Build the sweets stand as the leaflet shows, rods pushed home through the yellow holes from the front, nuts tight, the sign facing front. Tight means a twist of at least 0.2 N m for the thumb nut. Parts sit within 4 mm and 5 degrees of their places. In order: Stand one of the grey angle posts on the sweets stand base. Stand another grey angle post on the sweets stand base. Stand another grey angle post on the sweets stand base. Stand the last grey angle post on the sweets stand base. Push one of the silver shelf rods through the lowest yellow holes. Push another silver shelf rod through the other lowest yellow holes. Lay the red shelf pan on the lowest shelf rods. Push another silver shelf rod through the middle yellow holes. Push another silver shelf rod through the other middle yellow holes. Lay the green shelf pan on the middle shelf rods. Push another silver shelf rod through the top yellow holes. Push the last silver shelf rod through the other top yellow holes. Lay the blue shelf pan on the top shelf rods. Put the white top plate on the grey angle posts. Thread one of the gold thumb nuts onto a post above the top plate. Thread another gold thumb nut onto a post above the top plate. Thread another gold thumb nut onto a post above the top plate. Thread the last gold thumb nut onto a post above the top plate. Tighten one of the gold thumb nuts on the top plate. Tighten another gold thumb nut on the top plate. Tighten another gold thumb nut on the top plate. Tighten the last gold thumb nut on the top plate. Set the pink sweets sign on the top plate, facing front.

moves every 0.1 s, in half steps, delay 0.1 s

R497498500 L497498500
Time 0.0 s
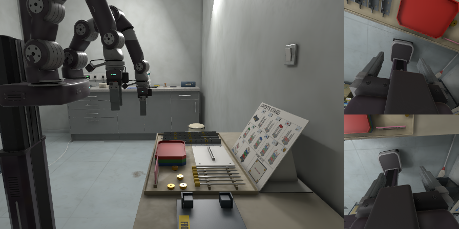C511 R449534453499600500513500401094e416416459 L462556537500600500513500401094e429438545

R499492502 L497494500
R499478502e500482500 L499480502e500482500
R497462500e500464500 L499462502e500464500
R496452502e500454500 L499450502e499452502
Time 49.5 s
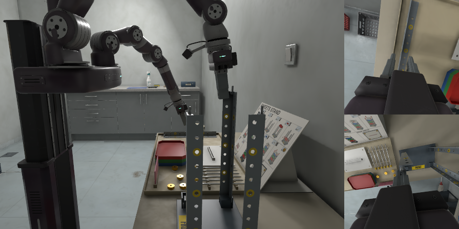C511 R536522416514599500500500400002e477418422 L522588607535594500500500400034e471480576

R497508497 L508524499
R497520497 L520552498
R497526497 L524562496
R497524497 L523554498
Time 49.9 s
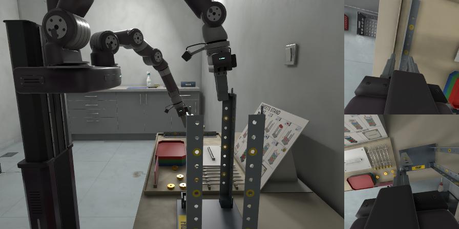C511 R536525416514599500500500400002e478420422 L524595607534594499500499400034e473490575

L514542499
R496502499 L508530499
L504516498
hold
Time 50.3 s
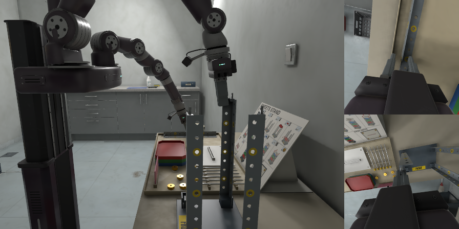C511 R536527416515599500500500400002e478421422 L528604608534594499500499400034e473500574

hold
R498502499499500502526 L500502497500502500466
hold
hold
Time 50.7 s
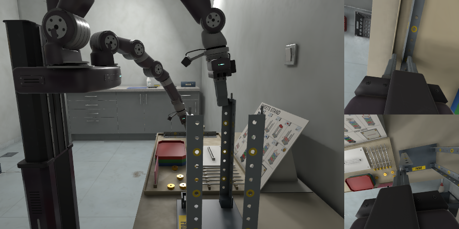C511 R536528416514599499500499400017e479421422 L528604607534594499499500400002e473501573

hold
hold
hold
hold
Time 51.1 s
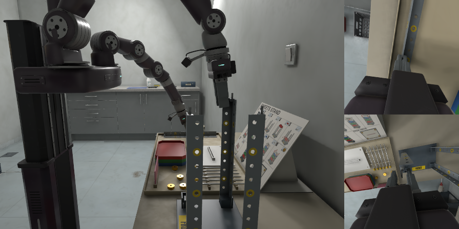C511 R536528416514599499500499400028e479421422 L528604607534594499499500400002e473501573

hold
R498498496 L500496497
hold
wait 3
R494474498 L497472497
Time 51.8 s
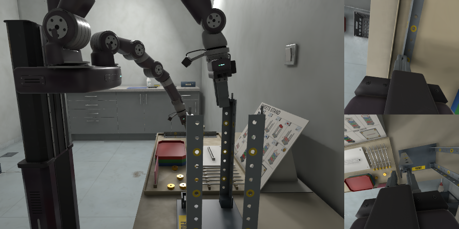C511 R536528416514599499500499400028e479421422 L528604607534594499499500400002e473501573

R490446499501500498509 L497442497500498500500
R481428513507500501500 L496412492497498500500
R470426530514502502500 L494396476493494502500
R456448552524504502500 L489402441485484508500
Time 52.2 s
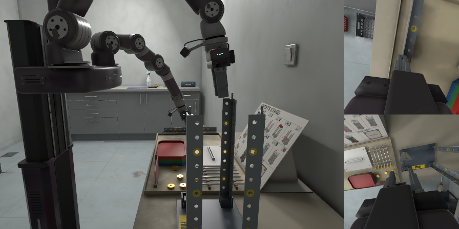C511 R534517418514599502500502400037e471413423 L528592606535594499501499400002e475482575

R448476569531506503500 L481422404476474514500
R456492562529506503500 L476442379469466516500
R465494549523504504500 L475454370467464517500
R465494549525504505500 L477462371468464520500
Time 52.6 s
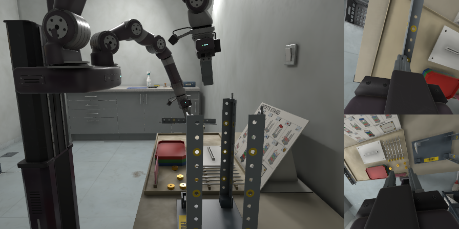C511 R525511431514597519495520402037e465409424 L524577587527596490522483404002e478462567

R460494555527504505500 L478466380471466520500
R461494550523504504500 L481470401476472516500
R464494546522504502500 L483474418480478515500
R460492555525504505500 L483474418480478515500
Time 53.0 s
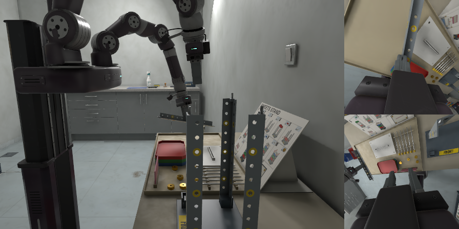C511 R518510442512593534492535407037e461407425 L520571564519596478546472416002e482453560

R452492564529504506500 L480472408480474517500
R453490562529504506500 L479468394479470522500
R458490554526504506500 L477464387478468523500
R474494531517502504500 L479468400481472520500
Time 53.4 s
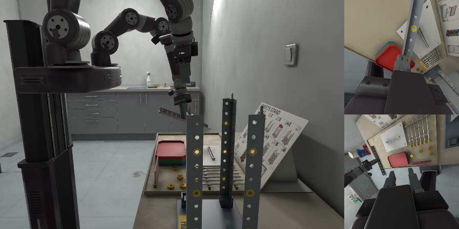C511 R509509455511586551487552415037e457407427 L516565545511594468566469431002e484446550

R488498511 L484474416483478517500
L484474419483478520500
L482470409484476523500
R498498499 L477466393483472527500
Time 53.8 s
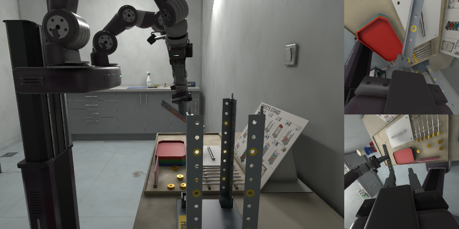C511 R507508457510583555486556418037e457407427 L512560526504591459581473448002e486442542

L475460377482468532500
L474458372482466534500
L476460379482468534500
L480466402483474527500
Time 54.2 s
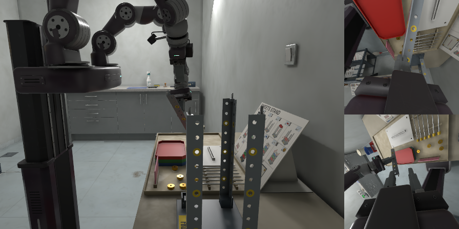C511 R507508457510583555486556418037e457407427 L508552502494586449595490471002e488437528

L485476428486482520500
L491486461493490512500
hold
L498496499
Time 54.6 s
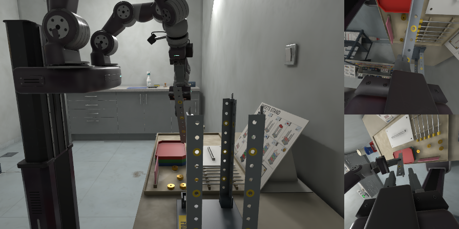C511 R507508457510583555486556418037e457407427 L505548489489581442598501482002e488437523

L497496500498500499500
hold
hold
hold
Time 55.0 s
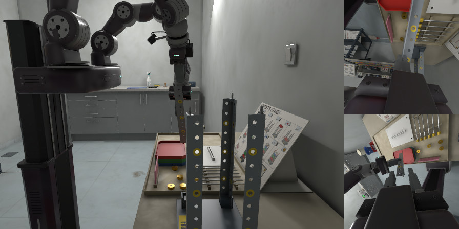C511 R507508457510583555486556418037e457407427 L505548489490581442598500482002e488437523

hold
L499498502
R496498502 L499500502
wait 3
R498522512
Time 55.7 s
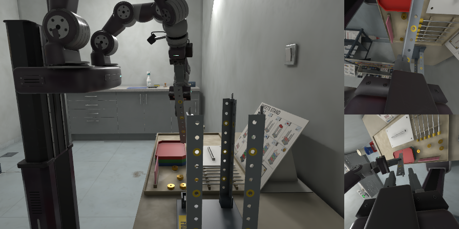C511 R507508457510583555486556418037e457407427 L505549489490581442598500482002e488437523

R502544523
R501550527499500502500
R501544524
R499538523
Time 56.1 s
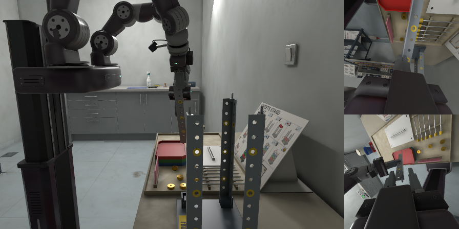C511 R507517462509583555485555418037e463412429 L505549489490581442598500482002e488437523

R499530520
R498516512
hold
hold
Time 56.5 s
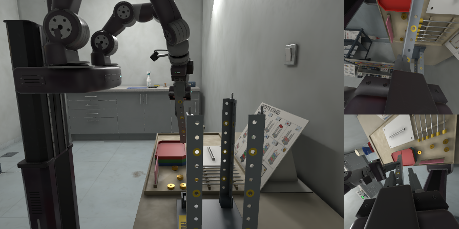C511 R508522465509583555485555418037e465415431 L505548489490581442598500482002e488437523

R498498499500500500463
hold
hold
hold
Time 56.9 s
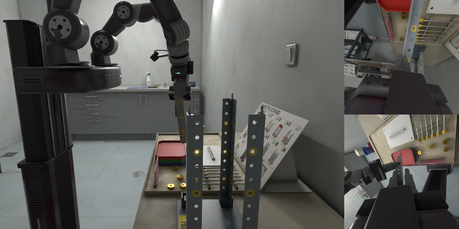C511 R508522465509583555485555418002e465415431 L505549489490581442598500482003e488437523

hold
hold
L497498500500500500532
hold
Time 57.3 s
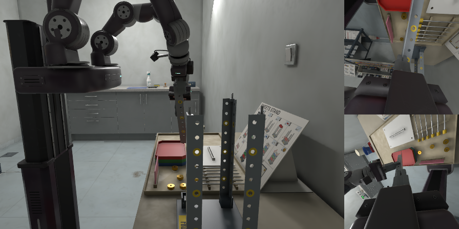C511 R508522465509583555485555418002e465415431 L505548489489581442598500482017e488437523

hold
hold
L499486507
R497498500 L502466523
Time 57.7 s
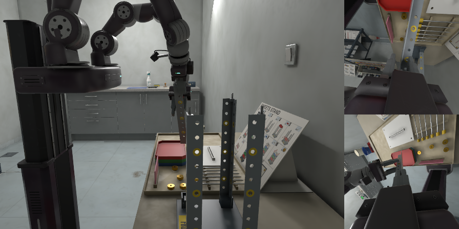C511 R508522465509584554485555418002e465415431 L505548490489581442598500482034e488436524

R497494487499508504500 L502450538501502498500
R495490465493524512500 L500440550504506495500
R496484439486538523500 L493440567509520486500
R495480418483550530500 L480450587517542473500
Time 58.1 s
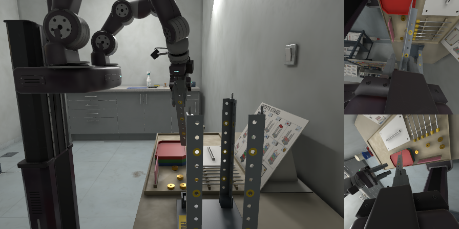C511 R508521458509587548468548418002e464412429 L506536500490583445597496476034e482426530

R497480417481554529500 L473460592521552468500
R497484432484546523500 L473468582522552471500
R497486441487540518500 L476476569519544477500
R497486441486538517500 L481482554516536484500
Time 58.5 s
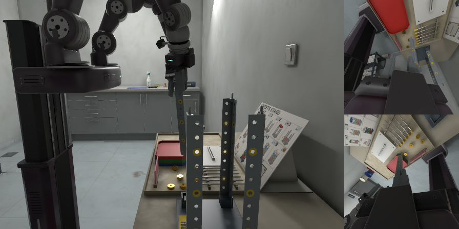C511 R507517443507594534435530430002e462407425 L501529518493591460580481444034e472416534

R499484439484540516500 L483482551514534486500
R497484438486542514500 L480478561517540483500
R496484439487542513500 L479476566518542484500
R496484445485540511500 L480478556519538487500
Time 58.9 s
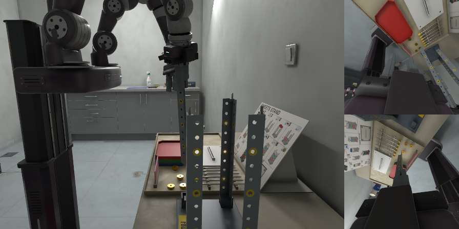C511 R507514430505597522415515450002e460404423 L498525530495596471560480422034e466411536

R496484439484544510500 L481480551516536490500
R496480424481554510500 L482480556516538490500
R497482417478558511500 L479476566519546490500
R497488425480552509500 L475470580525554489500
